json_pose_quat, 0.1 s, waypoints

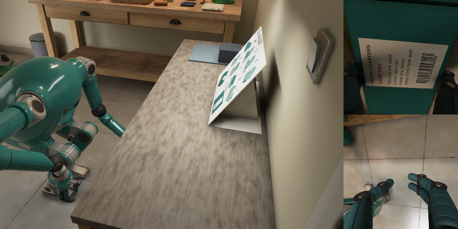R 339 -323 387, 6 17 -98, 2 -98 -17, 30, tips 0 -24 145, 12 23 147, -12 24 147. L 565 277 78, 72 9 -69, -69 -6 -72, 126, tips 0 84 140, 12 -81 142, -12 -81 142. Base. Camera 946 -987 1383, -18 80 -57, 97 24 2
{"right": {"position": [0.339, -0.323, 0.387], "rotation": [0.087, -0.996, -0.007, -0.029], "gripper": 0.030, "thumb": [0.000, -0.024, 0.145], "index": [0.012, 0.023, 0.147], "middle": [-0.012, 0.024, 0.147]}, "left": {"position": [0.565, 0.277, 0.078], "rotation": [0.296, -0.682, 0.618, -0.257], "gripper": 0.126, "thumb": [0.000, 0.084, 0.140], "index": [0.012, -0.081, 0.142], "middle": [-0.012, -0.081, 0.142]}, "base": [0.000, 0.000, 0.000]}

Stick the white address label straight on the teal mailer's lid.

{"right": {"thumb": [0.000, -0.024, 0.146], "middle": [-0.012, 0.023, 0.147]}, "left": {"position": [0.561, 0.276, 0.082], "rotation": [0.298, -0.677, 0.621, -0.259], "thumb": [0.000, 0.080, 0.142], "index": [0.012, -0.079, 0.143], "middle": [-0.012, -0.078, 0.144]}}
